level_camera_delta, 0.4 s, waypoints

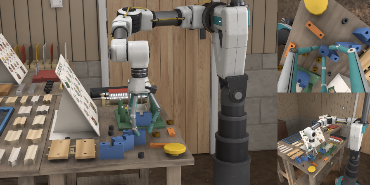R -6 538 1604, 0 100 0, -99 0 -11, 44, tips 0 -28 199, 24 14 199, -25 15 199. Base. Camera 588, -1 24 97, 100 2 0

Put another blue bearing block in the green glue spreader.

R501501500500500500479t500513500i490494500m510494500 B500500500
